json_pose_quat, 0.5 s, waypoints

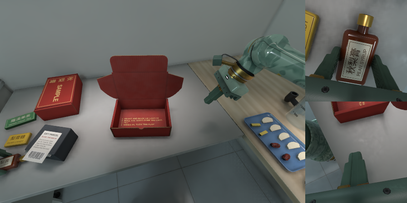R 477 -206 189, 1 42 -91, 100 2 2, 0. L 306 561 21, 4 -12 -99, -93 -35 0, 56. Base. Head 0 48. Camera 147 0 548, 67 0 -74, 0 -100 0
{"right": {"position": [0.477, -0.206, 0.189], "rotation": [0.147, -0.683, -0.698, -0.158], "gripper": 0.000}, "left": {"position": [0.306, 0.561, 0.021], "rotation": [0.038, 0.821, -0.567, 0.053], "gripper": 0.056}, "base": [0.000, 0.000, 0.000], "head": [-0.001, 0.837]}

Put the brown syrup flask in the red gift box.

{"left": {"position": [0.318, 0.528, 0.129], "rotation": [0.034, 0.842, -0.535, 0.055], "gripper": 0.050}}
